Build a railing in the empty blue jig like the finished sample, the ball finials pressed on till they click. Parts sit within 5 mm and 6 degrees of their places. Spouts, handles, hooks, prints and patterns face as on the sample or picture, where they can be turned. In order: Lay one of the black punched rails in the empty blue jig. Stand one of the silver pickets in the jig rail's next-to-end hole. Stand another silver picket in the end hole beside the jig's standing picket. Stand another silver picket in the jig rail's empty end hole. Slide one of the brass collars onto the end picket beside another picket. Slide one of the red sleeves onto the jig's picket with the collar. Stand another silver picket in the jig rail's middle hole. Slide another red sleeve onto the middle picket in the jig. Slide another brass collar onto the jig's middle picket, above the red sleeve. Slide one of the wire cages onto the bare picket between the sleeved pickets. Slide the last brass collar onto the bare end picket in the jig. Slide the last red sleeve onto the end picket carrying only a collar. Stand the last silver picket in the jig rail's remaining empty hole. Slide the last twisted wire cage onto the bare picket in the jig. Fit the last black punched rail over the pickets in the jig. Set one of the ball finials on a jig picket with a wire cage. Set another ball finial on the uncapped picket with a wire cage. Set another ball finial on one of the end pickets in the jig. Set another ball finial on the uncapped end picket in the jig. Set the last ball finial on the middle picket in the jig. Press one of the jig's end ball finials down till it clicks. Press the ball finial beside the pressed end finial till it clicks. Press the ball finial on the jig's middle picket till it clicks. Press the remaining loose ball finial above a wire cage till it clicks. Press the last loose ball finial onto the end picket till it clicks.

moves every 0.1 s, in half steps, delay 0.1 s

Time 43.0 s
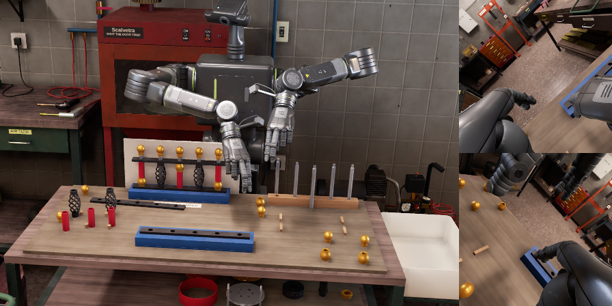C520 R514680668502600491527491404096t515490624i524603625m506606625r490540566l478539559e432619720 L537653661497600491524509597096t515512623i524394624m506394625r490460566l479461560e612599731

R495464567t500515501i500490500m500488500
R494458589t499513500i500493499m500488500e478464514
R503452604t499513500i500492499m500488500e491456512
R519448610t500513500i500489500m500488500e510454508
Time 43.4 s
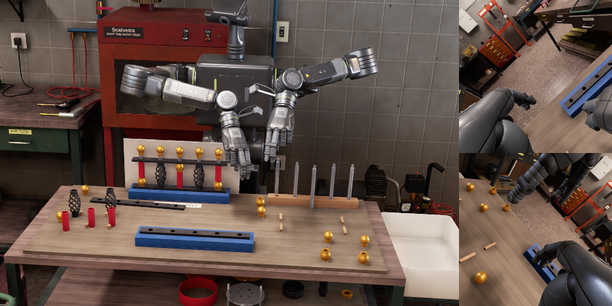C520 R514673683503600491527490404067t515508624i524591625m506590625r490540566l478539559e428613722 L537653661498600491524509597096t515512623i524394624m506394625r490460566l479461560e612598731

R543450607t500507500i500488500m500488500e538458500
R563454597t500504500i500494500m500494500e562460494
R587462583t500502500i500495500m500495500e592466490
R601474567t500501500i500499500m500499500e607472490
